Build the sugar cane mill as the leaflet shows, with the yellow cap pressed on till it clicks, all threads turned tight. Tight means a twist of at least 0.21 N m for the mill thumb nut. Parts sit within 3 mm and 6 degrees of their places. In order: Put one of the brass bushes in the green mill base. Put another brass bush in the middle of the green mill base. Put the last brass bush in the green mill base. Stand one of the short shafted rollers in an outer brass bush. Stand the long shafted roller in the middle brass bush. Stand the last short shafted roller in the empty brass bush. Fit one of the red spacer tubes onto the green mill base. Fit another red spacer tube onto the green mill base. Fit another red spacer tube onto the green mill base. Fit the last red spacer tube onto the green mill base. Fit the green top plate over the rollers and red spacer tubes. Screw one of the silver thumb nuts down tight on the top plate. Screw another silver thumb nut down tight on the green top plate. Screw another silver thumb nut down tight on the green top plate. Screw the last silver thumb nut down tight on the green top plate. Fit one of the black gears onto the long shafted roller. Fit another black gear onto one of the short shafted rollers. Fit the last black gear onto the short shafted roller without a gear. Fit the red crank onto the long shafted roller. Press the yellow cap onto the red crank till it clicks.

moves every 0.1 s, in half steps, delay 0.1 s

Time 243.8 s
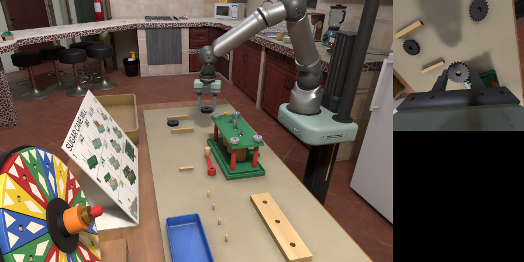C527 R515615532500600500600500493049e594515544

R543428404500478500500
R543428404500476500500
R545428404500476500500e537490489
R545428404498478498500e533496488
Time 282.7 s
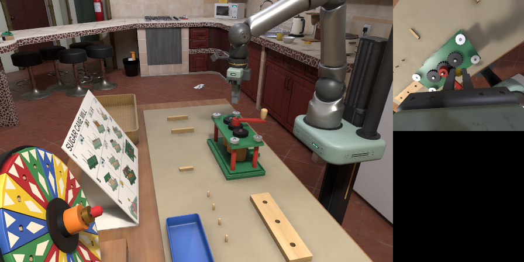C527 R537591492500600500536500593016e617505522

R498498454
R500518480
R500516496
R500506500
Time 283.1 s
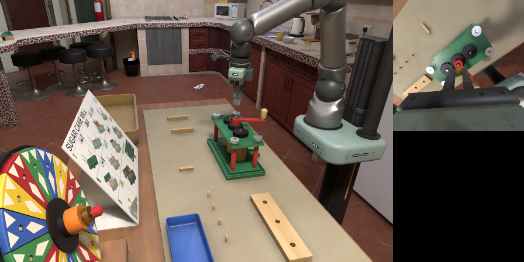C527 R537592484500600500536500593016e615506519

hold
hold
R502518500
R502536500
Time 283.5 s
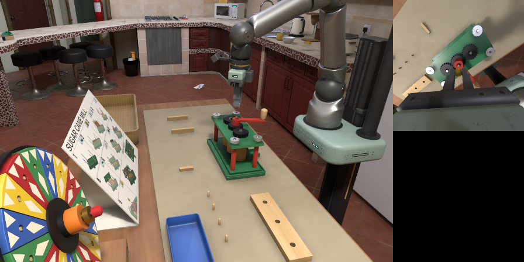C527 R537593484500600500536500593016e615506518

R500542500
R500538500
R502528500
R502518500
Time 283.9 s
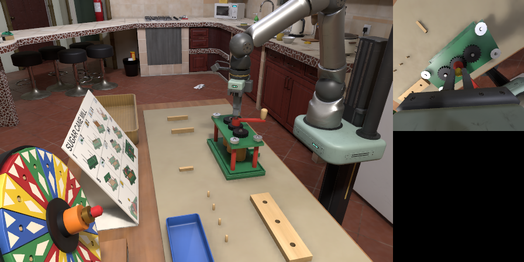C527 R537601484500600500536500593016e613507517

R500510500
hold
hold
hold
R500504500
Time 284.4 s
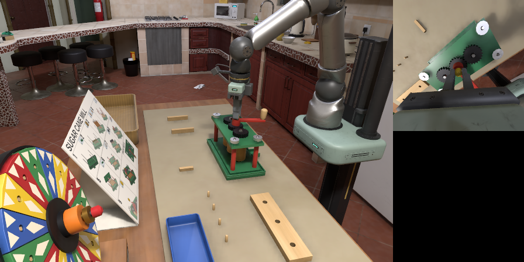C527 R537603484500600500536500593016e613508516

R500510500e501502492
R500512500e501504490
R500514500
R500518500
